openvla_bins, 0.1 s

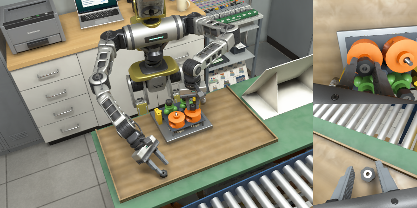R 22 248 1227, 66 73 18, -51 61 -61, 41. L 160 11 1370, 9 74 66, -99 12 0, 29. Base. Camera 1065, -9 -74 -66

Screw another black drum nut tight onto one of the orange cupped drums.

128 128 128 128 128 128 94 128 128 128 132 160 156 41 128 128 128
